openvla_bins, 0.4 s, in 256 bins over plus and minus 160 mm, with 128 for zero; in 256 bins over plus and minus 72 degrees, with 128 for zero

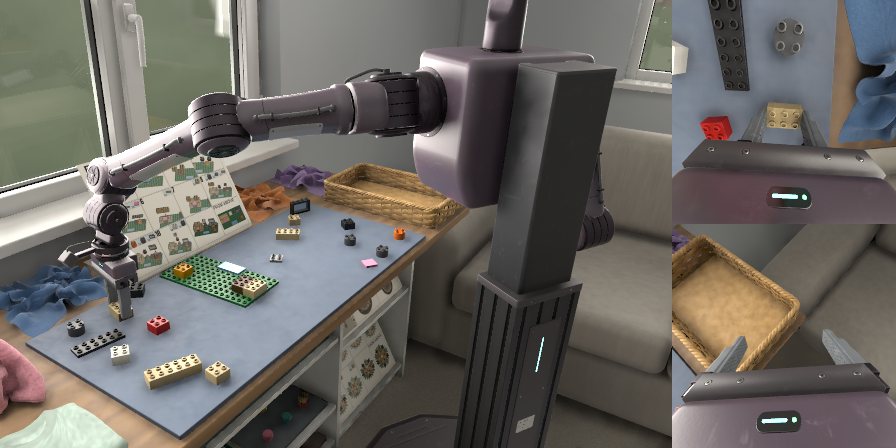R 402 -156 1667, -15 40 90, 98 -6 19, 110. L -453 173 1181, -3 91 40, -70 -31 65, 47. Base. Camera 683, 3 -91 -41

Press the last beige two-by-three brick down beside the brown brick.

128 128 128 128 128 128 255 135 121 129 128 133 130 86 128 128 128
